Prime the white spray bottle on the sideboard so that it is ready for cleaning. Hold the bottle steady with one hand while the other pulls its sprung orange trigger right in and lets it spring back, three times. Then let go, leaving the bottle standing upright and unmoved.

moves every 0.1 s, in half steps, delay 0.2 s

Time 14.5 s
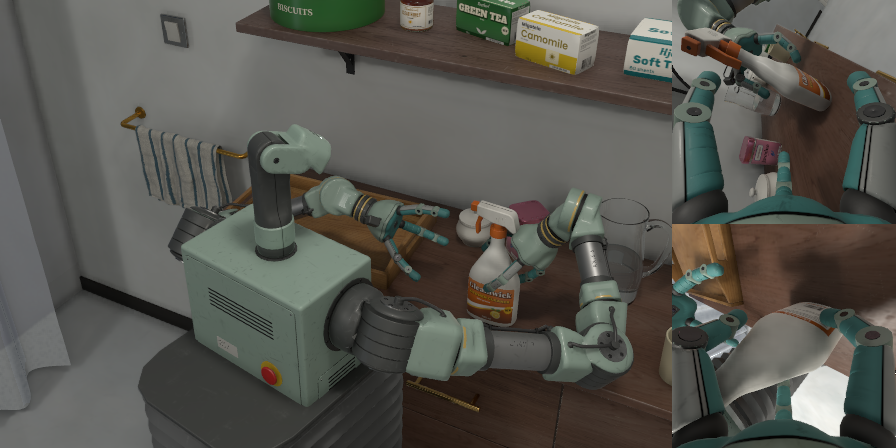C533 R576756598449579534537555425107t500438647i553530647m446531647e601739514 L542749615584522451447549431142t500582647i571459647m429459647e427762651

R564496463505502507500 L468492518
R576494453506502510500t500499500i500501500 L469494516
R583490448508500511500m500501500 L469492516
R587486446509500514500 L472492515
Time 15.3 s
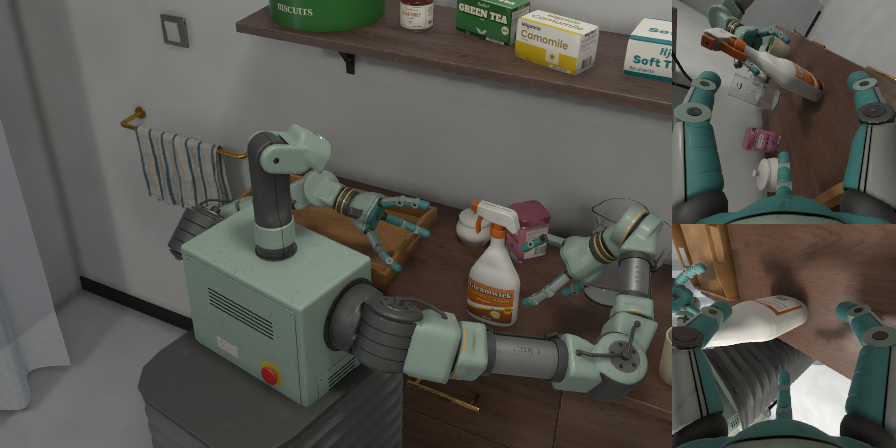C533 R600754585441571539529564429124t500430647i561535647m439535647e603734502 L533747621584523451447549431142t500582647i571459647m429459647e417759651

R519494485503500504500
L496498500
R499496497
hold
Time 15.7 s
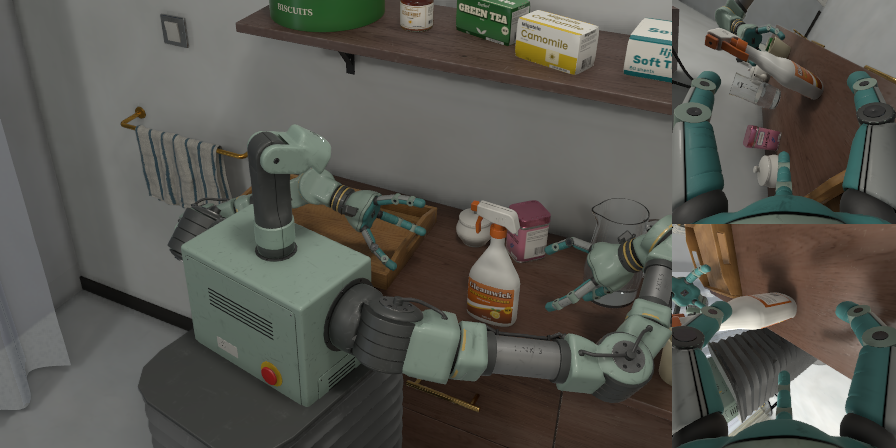C533 R605753581439568541528567431124t500430647i561535647m439535647e603732500 L532747621584523451447549431142t500582647i571459647m429459647e416759651

hold
hold
hold
hold
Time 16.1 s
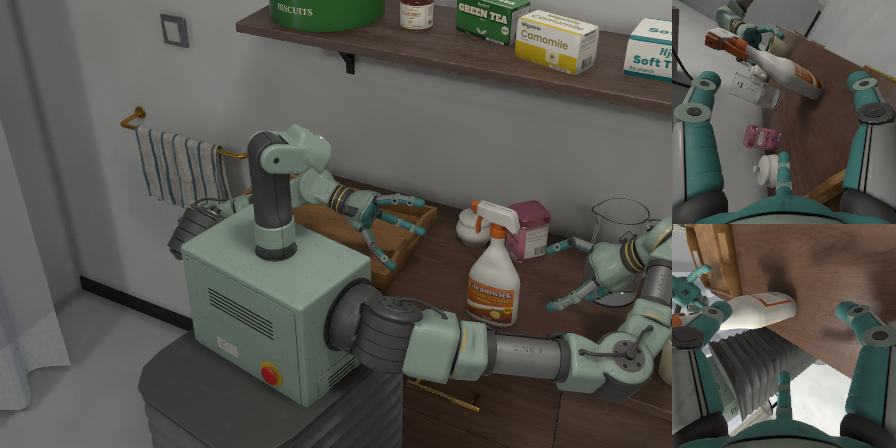C533 R605753581439568541528566430124t500430647i561535647m439535647e603732500 L532747621584523451447549431142t500582647i571459647m429459647e416759651

hold
hold
hold
hold
